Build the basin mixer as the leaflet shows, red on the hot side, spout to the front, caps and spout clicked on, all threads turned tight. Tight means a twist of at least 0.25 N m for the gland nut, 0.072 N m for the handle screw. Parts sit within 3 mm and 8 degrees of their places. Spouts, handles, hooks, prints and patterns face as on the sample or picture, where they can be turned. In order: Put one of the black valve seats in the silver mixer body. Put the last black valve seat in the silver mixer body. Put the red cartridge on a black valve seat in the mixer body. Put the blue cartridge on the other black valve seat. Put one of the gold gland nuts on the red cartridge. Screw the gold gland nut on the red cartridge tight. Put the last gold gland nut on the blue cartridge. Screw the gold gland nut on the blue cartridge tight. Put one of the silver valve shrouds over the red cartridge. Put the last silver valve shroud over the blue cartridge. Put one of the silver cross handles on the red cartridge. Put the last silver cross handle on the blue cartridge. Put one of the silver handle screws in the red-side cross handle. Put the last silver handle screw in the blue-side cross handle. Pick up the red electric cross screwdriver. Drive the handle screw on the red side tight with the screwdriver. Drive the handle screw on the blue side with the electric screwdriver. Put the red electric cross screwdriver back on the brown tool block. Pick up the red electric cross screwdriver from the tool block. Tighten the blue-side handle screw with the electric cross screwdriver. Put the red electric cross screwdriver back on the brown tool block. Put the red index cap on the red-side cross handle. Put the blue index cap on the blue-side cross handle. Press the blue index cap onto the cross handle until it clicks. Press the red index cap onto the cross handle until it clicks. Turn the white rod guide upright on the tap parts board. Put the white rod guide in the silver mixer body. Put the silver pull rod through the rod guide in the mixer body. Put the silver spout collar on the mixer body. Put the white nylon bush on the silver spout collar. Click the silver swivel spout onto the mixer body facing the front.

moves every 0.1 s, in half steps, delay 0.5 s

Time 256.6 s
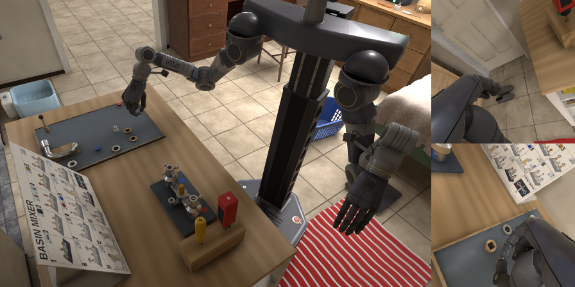C543 R432686482500600500459500409000t518535606i519555608m507544568r490541561l478540555e496676537 L596670362500600500564500577096t515512623i521394624m504394625r487393622l472396602e633686410

R549480409e464490469
R548480411e460488460
R549482409e458486452
R549482409e457482446
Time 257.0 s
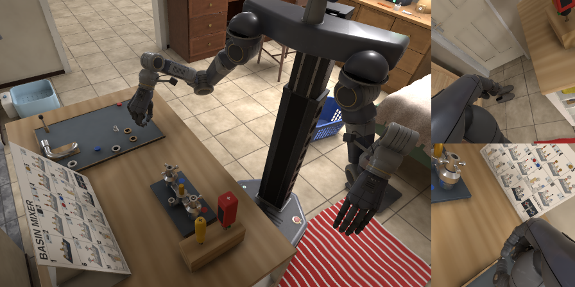C543 R442682461500600500459500409000t518535606i519555608m507544568r490541561l478540555e492677531 L596670362500600500564500577096t515512623i521394624m504394625r487393622l472396602e633686410

R549482409498500500500e458480440
R548484411e463478435
R547490416e469480433
R541502425e481486443
